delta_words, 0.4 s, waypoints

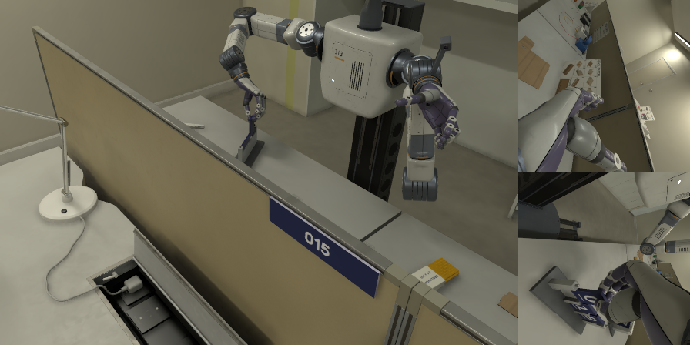R -18 748 1432, -17 85 -51, 97 5 -24, 1, tips 17 41 123, 22 58 123, 4 57 122, -12 65 122, -28 67 109. L 345 429 829, -71 -2 -71, -68 -26 68, 96, tips 15 12 123, 21 -106 124, 4 -106 125, -13 -107 122, -28 -104 102. Base. Camera 1626, 1 57 82, 100 -1 0

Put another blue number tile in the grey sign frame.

R right 1 down 7 away 1 tipaway 0 close 1t501514494i499494497m500494497r500501500l500500500 L right 0 B500499500
